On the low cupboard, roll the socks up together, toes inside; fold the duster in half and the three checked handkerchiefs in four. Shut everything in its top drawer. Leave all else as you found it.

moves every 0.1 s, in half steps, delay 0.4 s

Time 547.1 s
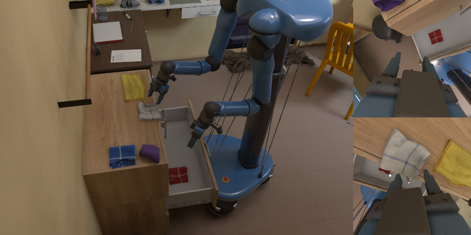C545 R470817600465594496427476564060e555783645 L522816520466594494538520590060e610783560

R507514493515472517500
R507518495515472517500
R507520495515472517500
R507522493515472517500
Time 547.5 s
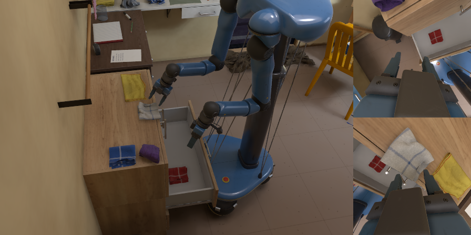C545 R472819599456590494418463542060e561784648 L522816520466594494538520590060e610783560

R507522493515472519500
R507524493515472519500
R508524491513472517500
R506524491514474515500
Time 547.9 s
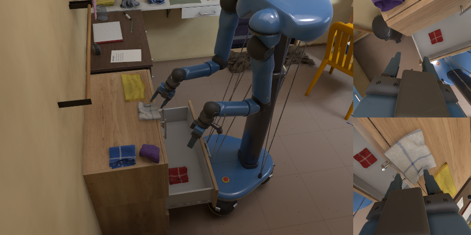C545 R473822598447585494417450522060e566785652 L522816520466594494538520590060e610783560

R503516496508484510500
hold
R500498500
R500498500500500500500
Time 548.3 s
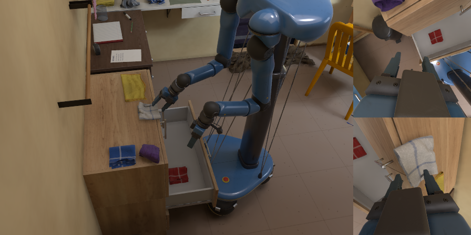C545 R475827596438578491422437498060e571785656 L522816520466594494538520590060e610783560

R498502500
R490514498
R482526497
R486528497
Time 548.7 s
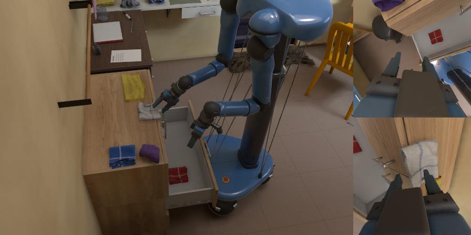C545 R475830595434574488427433487060e572785657 L522816520466594494538520590060e610783560

R494522499
R498516500
R500512500500500502500
R500510500499500506500
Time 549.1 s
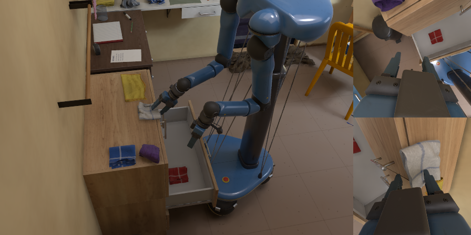C545 R473834595434574488427433487060e571785655 L522816520466594494538520590060e610783560

R502508500498500512500
R506506501497500518500
R508506501496500520500
R508506501496500522500
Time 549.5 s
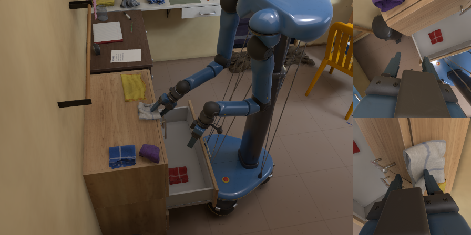C545 R472837595433574488428432487060e570785655 L522816520466594494538520590060e610783560

R508506503496500522500
R508504503496500522500
R506504501496500522500
R506504501496500522500
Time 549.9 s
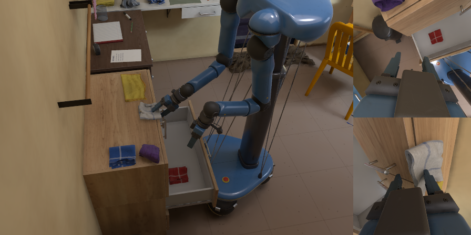C545 R473838595424563486438423489060e573785657 L522816520466594494538520590060e610783560

R506504501496500522500
R504504501496500522500
R504504501496500522500
R504502501496500522500
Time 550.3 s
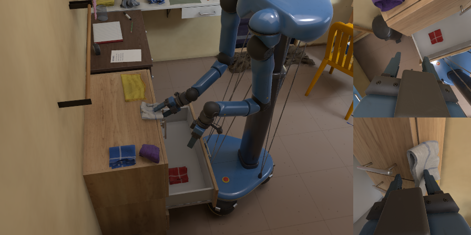C545 R474839595415551485450414491060e575785660 L522816520466594494538520590060e610783560

R504502501496500522500
R504502501496500524500
R504500501496500522500
R502500500498500512500
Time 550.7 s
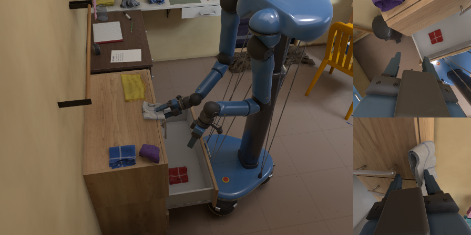C545 R475840595408535483465406493060e576785661 L522816520466594494538520590060e610783560

hold
hold
hold
hold
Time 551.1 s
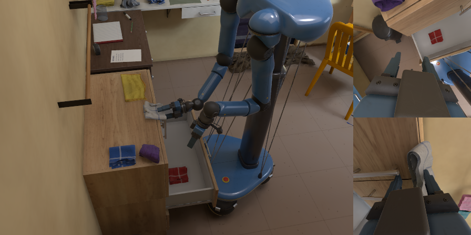C545 R476840595403518482483402496060e574785659 L522816520466594494538520590060e610783560

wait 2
R500490500497500504492
R502482500497500508480
R502480500
R502482500500500502468
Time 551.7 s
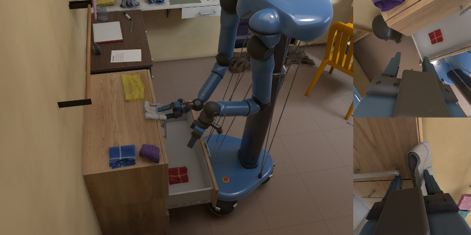C545 R476840595403517482483402497060e573785658 L522816520466594494538520590060e610783560

R502484500
R504488503500500500479
R506486503
R506486501500500500492
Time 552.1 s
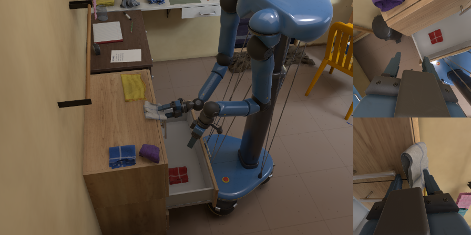C545 R477837595403514482486401498052e574785659 L522816520466594494538520590060e610783560

R506488501500500500492
R504492501500500500494
R502496500
hold
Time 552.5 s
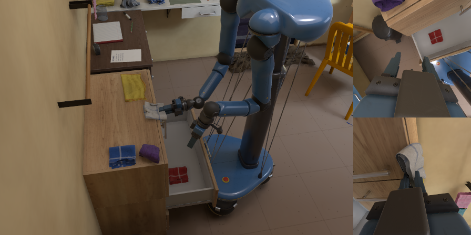C545 R477834596403514482486401498016e576785661 L522816520466594494538520590060e610783560

hold
hold
hold
R510494502
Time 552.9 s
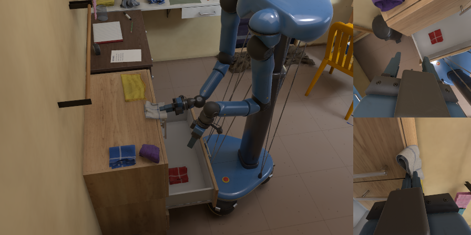C545 R478832596403514482486401498007e576785663 L522816520466594494538520590060e610783560

R520490504502500498500
R524488504503500496500
R524486504501500496500
R524486504501500496500
R524486504501500496500
R524484504501500494500
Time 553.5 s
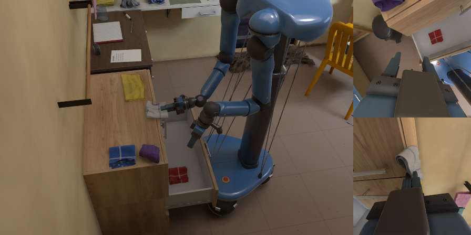C545 R480831596403515482486401497007e577785665 L522816520466594494538520590060e610783560

R526482505501500492500
R527482507502498490500
R527482507502500490500
R525484507501500492500
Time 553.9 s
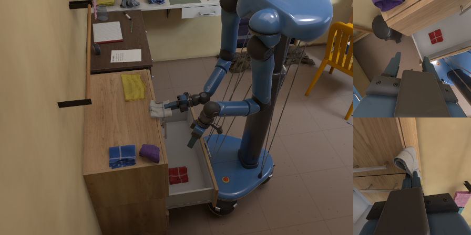C545 R485829597403518482483402497007e580784670 L522816520466594494538520590060e610783560

R525488509501500492500
R525490509502500490500
R525494509504500489500
R527500509503500484500
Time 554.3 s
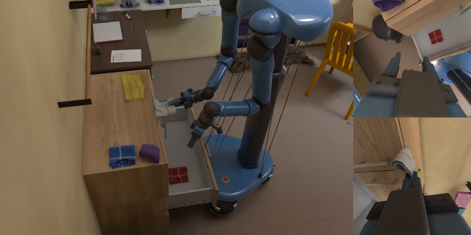C545 R491825598405524482476403495007e582783676 L522816520466594494538520590060e610783560

R528502511504500478500
R526502513504500478500
R520506512504500478500
R512512510504500480500
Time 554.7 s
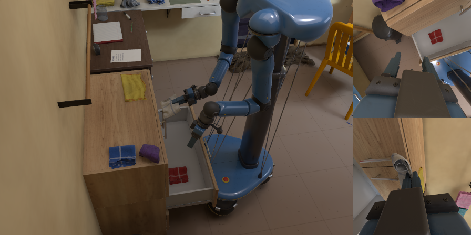C545 R497822600407533483468405494007e582781681 L522816520466594494538520590060e610783560

R504520509503500484500
R502534509503500486500
R502542509503500486500
R501526504
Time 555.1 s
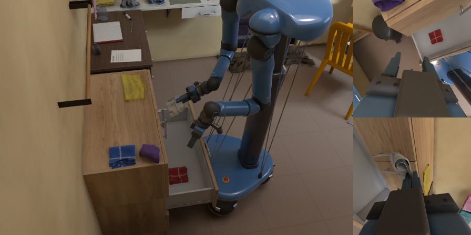C545 R503823603414548484453412491007e583780685 L522816520466594494538520590060e610783560

hold
R500500500
hold
R500500500
